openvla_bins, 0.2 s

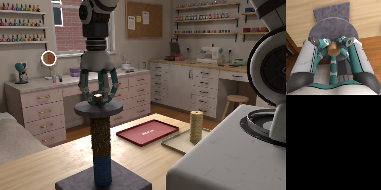R -137 11 741, 0 97 25, 94 8 -32, 35, tips 0 -25 147, 24 -8 148, 15 21 147, -14 20 148, -24 -7 148. Camera 519, -1 -97 -25

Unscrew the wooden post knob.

128 128 128 128 115 124 28 128 139 122 112 133 118 119 116 119 137 116 118 144 133 118
